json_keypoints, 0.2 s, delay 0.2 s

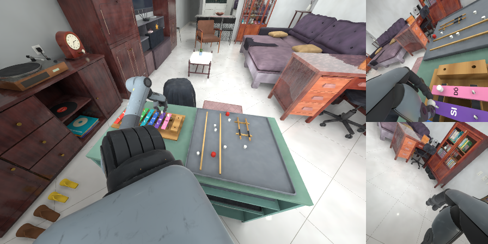R 335 -502 365, 0 0 -100, 100 0 0, 96, tips 17 -13 122, 29 106 123, 6 107 125, -18 107 121. L 243 647 79, 0 -1 -100, -100 0 0, 2, tips 17 -33 123, 25 -59 124, 6 -44 65, -13 -42 58. Base. Head 62 46. Camera 88 71 577, 33 61 -72, 88 -47 0
{"right": {"points": [335.3, -502.0, 484.7, 277.3, -502.1, 364.7, 393.3, -502.1, 364.7], "thumb": [16.8, -12.7, 121.9], "index": [29.1, 106.0, 123.5], "middle": [5.6, 107.0, 124.6], "ring": [-18.0, 106.8, 121.1]}, "left": {"points": [243.3, 647.7, 198.8, 232.3, 646.8, 78.8, 254.6, 646.8, 78.8], "thumb": [17.1, -32.8, 123.0], "index": [24.6, -58.8, 124.2], "middle": [5.6, -44.3, 65.3], "ring": [-13.5, -42.3, 58.1]}, "base": [0.0, 0.0, 0.000], "head": [1.082, 0.802]}

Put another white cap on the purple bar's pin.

{"right": {"points": [335.3, -502.1, 484.5, 277.3, -502.0, 364.5, 393.3, -502.0, 364.6]}, "left": {"points": [242.6, 647.4, 194.7, 232.6, 646.6, 74.7, 252.6, 646.6, 74.7], "thumb": [18.0, -35.6, 122.2], "index": [24.6, -55.9, 123.3], "middle": [5.6, -44.3, 68.3], "ring": [-13.5, -41.6, 60.3]}}
